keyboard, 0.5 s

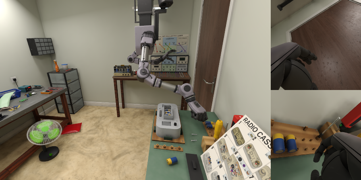R 391 522 761, -2 100 -3, 58 -2 -81, 6, tips 15 31 109, 22 62 109, 5 43 74, -11 40 66, -27 37 59. L 455 209 1656, 94 16 -30, -18 98 -2, 96, tips 15 12 123, 26 -105 124, 5 -106 125, -16 -106 122, -40 -102 103. Base. Camera 590, -1 35 94, 100 4 0

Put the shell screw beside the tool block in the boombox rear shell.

R> a43 r21 s65 i1 e19 l1
